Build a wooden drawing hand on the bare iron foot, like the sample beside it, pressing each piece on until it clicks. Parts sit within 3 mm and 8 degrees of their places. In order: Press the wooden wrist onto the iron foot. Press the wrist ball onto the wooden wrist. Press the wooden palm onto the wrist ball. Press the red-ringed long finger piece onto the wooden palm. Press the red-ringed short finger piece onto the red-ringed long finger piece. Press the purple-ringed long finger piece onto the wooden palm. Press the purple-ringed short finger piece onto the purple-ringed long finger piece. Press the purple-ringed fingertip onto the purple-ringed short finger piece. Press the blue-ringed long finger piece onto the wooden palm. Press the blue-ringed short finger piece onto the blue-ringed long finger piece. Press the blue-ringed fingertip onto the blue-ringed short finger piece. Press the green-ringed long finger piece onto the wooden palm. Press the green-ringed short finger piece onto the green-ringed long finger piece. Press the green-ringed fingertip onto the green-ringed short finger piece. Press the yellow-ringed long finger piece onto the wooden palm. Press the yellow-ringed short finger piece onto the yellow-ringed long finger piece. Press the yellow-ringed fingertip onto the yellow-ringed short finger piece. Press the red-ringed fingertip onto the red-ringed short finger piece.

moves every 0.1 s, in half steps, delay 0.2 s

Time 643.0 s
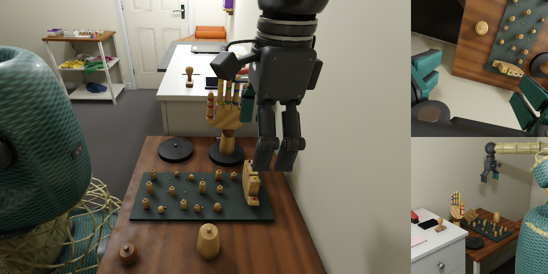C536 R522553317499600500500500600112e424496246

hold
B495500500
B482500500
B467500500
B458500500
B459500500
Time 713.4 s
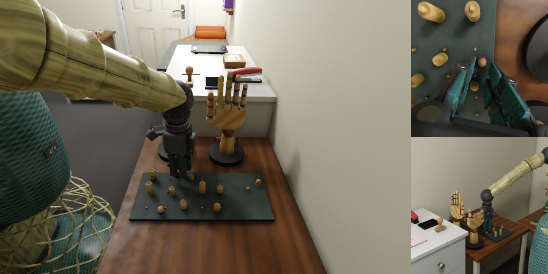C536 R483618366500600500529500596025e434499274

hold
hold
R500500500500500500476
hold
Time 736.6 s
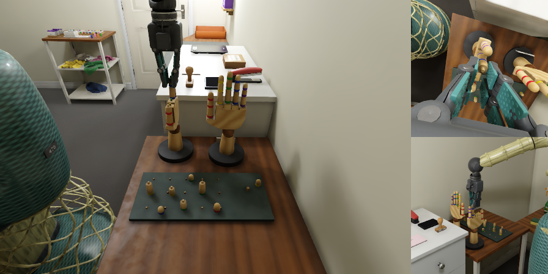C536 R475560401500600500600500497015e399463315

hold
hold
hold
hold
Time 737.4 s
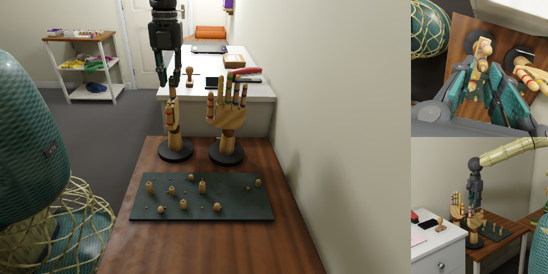C536 R475558400500600500600500497025e398462315

R496482454e483498459
R496522439e491504451
R496558424e498508445
R496576414e499510442
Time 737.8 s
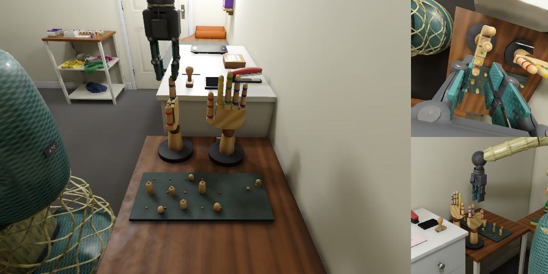C536 R474554391500600500600500497028e395462307

R494584408e500512440
R493586406e501516442
R494588406e503516443
R494586406e504518447
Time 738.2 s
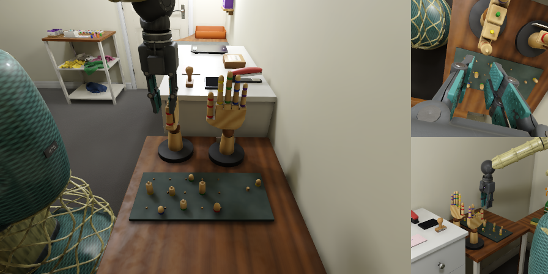C536 R474570374500600500600500497028e395464297

R496586408e505518449
R494586408e507522450
R494586408e510522452
R494586408e511522456
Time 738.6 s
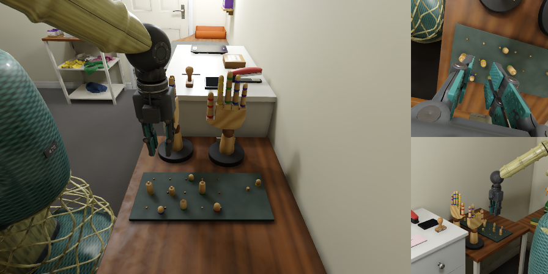C536 R473591351500600500600500497028e397469282

R495582421e516522467
R496574439e519520478
R498556463
R499538482
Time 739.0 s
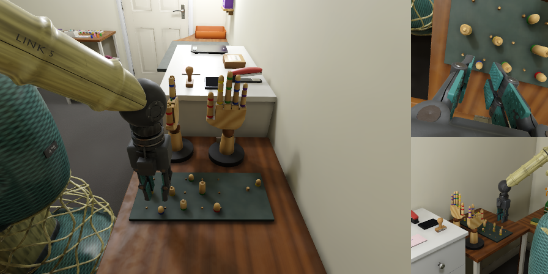C536 R472609334500600500600500497028e401474274

R501518496
hold
hold
R498498501
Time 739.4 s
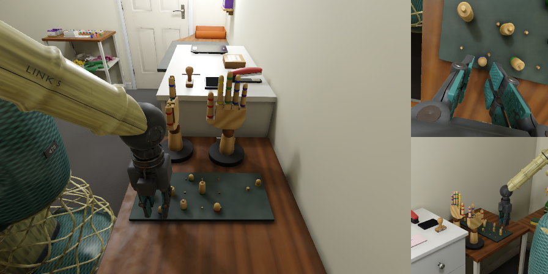C536 R472614332500600500600500497028e403475274

hold
hold
R502512499
R502524499
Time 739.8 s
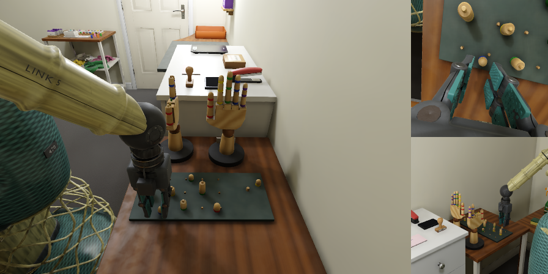C536 R472614331500600500600500496028e403475274

R500528500e519508503
R500524500
R500514500
hold
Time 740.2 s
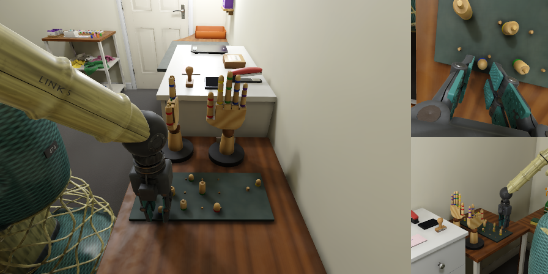C536 R472619331500600500600500496028e407477276

hold
R498500501500500500472
hold
hold
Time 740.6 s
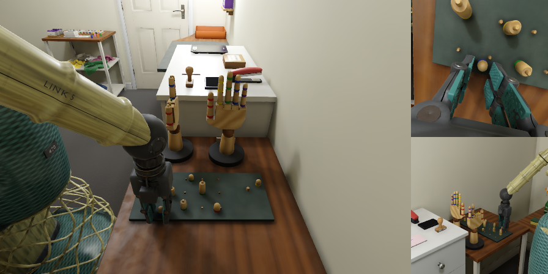C536 R472620331500600500600500496025e407477276

hold
hold
hold
R501486502
R501468504
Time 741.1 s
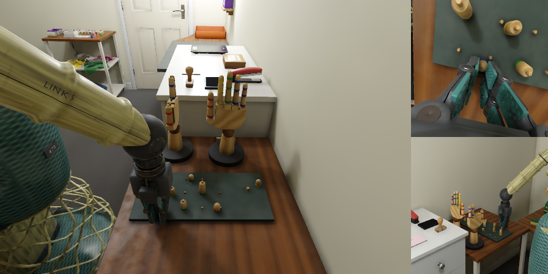C536 R472620331500600500600500496014e407477276

R500444515e468488490
R500422531e462482496
R502408553e466478511
R505402573e472476526
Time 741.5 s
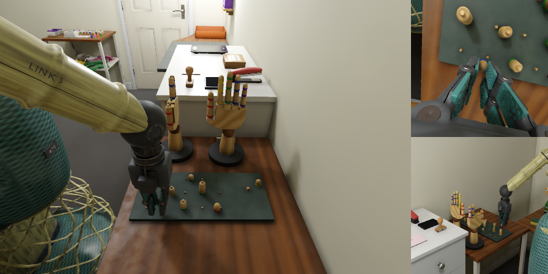C536 R472609334500600500600500496014e401474275

R506404583e479476537
R506404585e482476540
R504404584e486478539
R504404586e488480540
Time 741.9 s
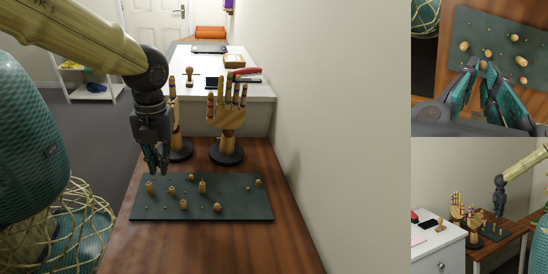C536 R473588351500600499600500497014e395468282

R504404586e489480544
R504404586e492482546
R506404585e494484547
R506408583e495486551
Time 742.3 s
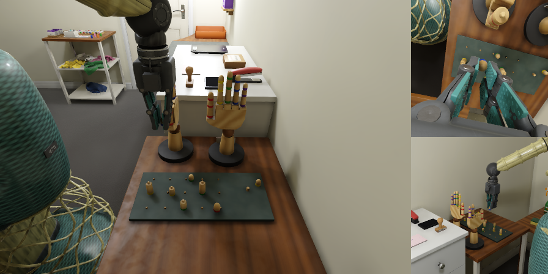C536 R473567369500600499600500497014e392464292

R505420581e499488552
R504438578e504490553
R505466573e512494553
R504490569e518498551
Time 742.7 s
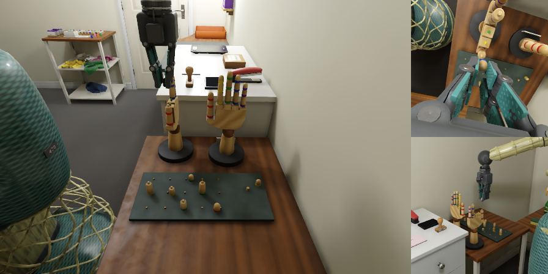C536 R474550386500600499600500497014e392461304

R505502557e515500541
R502504539e512502528
R501502518
hold
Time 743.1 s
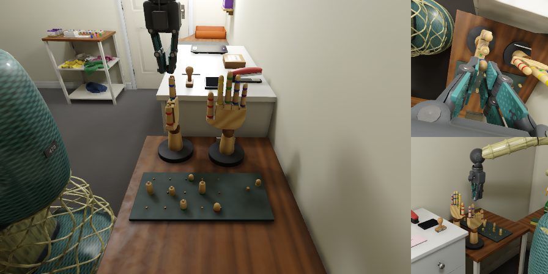C536 R474549399500600499600500497014e395461313

hold
hold
R500502500
R501502504
R500504506
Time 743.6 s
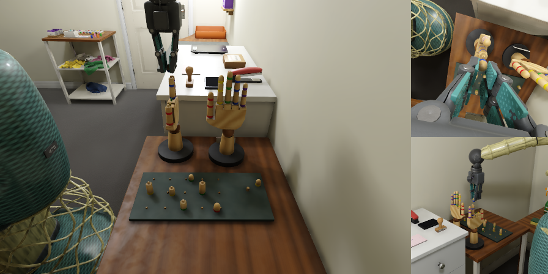C536 R475549399500600500600500497014e395461314

R500506508
R500506508
R502508506
R501510502
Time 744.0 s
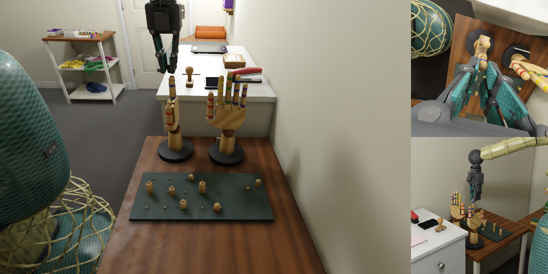C536 R475550400500600500600500497014e396461315

R500512500
R500512500
R500512500
R500510500
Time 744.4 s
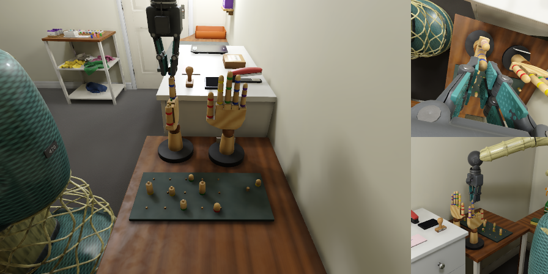C536 R475552401500600500600500497014e396461315

R500510500
R500512500
R500516500500500500500
R500522500
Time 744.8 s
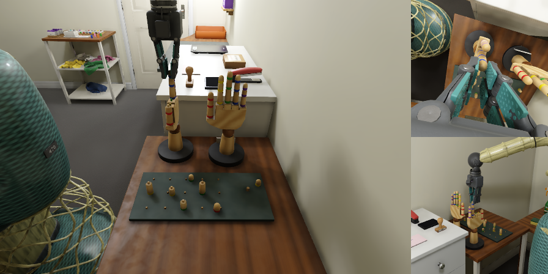C536 R475553401500600500600500497014e397461316

R500526500e511504501
R502500499498500501500e499500502
hold
R501500502
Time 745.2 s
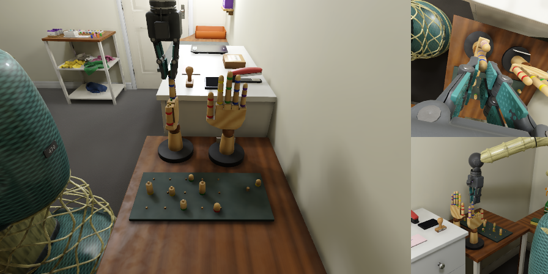C536 R475554401501600501600499496014e397461315

hold
hold
hold
R498500501500500500510
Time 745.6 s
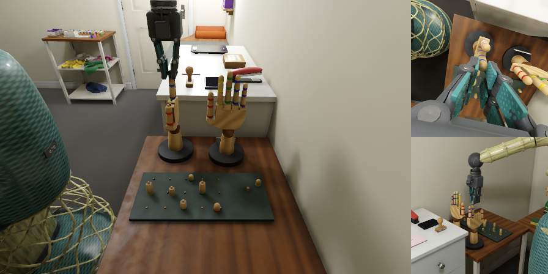C536 R475554401500600500600500496014e396461316

hold
hold
hold
R499496498
R500486494
